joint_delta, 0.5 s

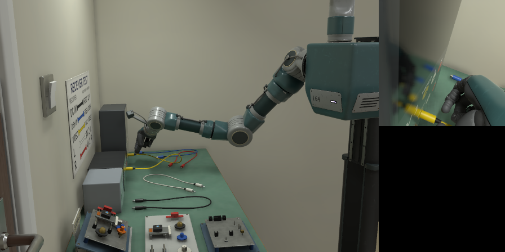R joints 25 30 12 71 -19 -76 90, 560 -594 58, 37 -17 -91, -23 -97 9, 6, tips 17 32 106, 18 63 108, 7 44 72, -9 40 62, -22 39 55. Torso joints 727. Base. Camera 874 921 495, -34 -92 -21, -94 35 -1

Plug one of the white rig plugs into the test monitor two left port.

R370535528672703573323501t500500500i500499500m499500502r499500503l500500503 B500500500
